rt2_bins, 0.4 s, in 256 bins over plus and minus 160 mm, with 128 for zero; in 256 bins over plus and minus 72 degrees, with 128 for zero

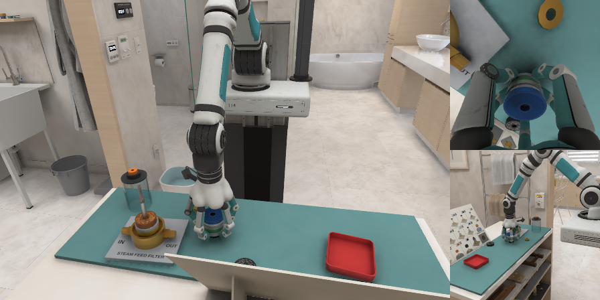R 581 -22 38, 0 0 -100, -2 100 0, 51, tips 0 -34 146, 33 -11 146, 20 27 146, -20 27 146, -33 -11 146. Base. Camera 1131 152 553, -86 -21 -46, -22 98 -4

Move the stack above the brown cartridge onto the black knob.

0 128 128 126 128 128 128 195 128 128 128 128 128 128 129 128 128 128 128 128 128 129 127 128 128 128
